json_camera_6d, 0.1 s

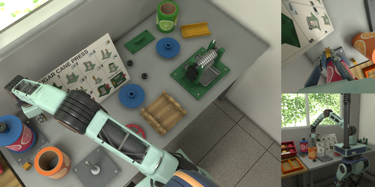R -438 105 1141, -7 45 89, 50 79 -36, 19. Base. Camera 1982, -1 -41 -91
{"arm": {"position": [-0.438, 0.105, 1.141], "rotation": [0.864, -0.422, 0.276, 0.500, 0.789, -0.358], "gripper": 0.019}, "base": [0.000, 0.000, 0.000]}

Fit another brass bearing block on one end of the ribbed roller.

{"arm": {"position": [-0.423, 0.107, 1.124], "rotation": [0.864, -0.423, 0.275, 0.500, 0.787, -0.361], "gripper": 0.010}, "base": [0.000, 0.000, 0.000]}
